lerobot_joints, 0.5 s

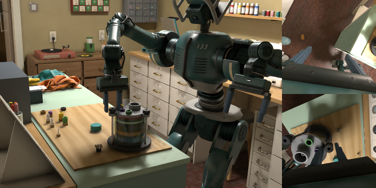R joints 116 4 -127 67 -50 72 158, 540 -29 168, 0 0 -100, 94 -35 0, 37. L joints 130 97 -108 127 -91 92 -150, 359 407 220, 34 0 -94, 0 -100 0, 110. Torso joints 354. Base. Camera 1332 928 575, -67 -69 -27, -72 70 2
{"right_j1.pos": 116.2, "right_j2.pos": 3.7, "right_j3.pos": -127.3, "right_j4.pos": 66.7, "right_j5.pos": -50.0, "right_j6.pos": 72.2, "right_j7.pos": 157.9, "right_grip.pos": 34, "left_j1.pos": 129.7, "left_j2.pos": 97.3, "left_j3.pos": -108.3, "left_j4.pos": 126.7, "left_j5.pos": -91.2, "left_j6.pos": 92.3, "left_j7.pos": -150.5, "left_grip.pos": 100, "t1.pos": 354.4, "forward.pos": 0.0, "left.pos": 0.0, "turn_left.pos": 0.0}

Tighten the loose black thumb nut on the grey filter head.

{"right_j1.pos": 113.0, "right_j2.pos": 5.7, "right_j3.pos": -121.0, "right_j4.pos": 66.5, "right_j5.pos": -56.5, "right_j6.pos": 75.6, "right_j7.pos": 110.2, "right_grip.pos": 34, "left_j1.pos": 129.8, "left_j2.pos": 97.3, "left_j3.pos": -108.3, "left_j4.pos": 126.7, "left_j5.pos": -91.2, "left_j6.pos": 92.3, "left_j7.pos": -150.5, "left_grip.pos": 100, "t1.pos": 354.1, "forward.pos": -0.1, "left.pos": 0.0, "turn_left.pos": 0.0}
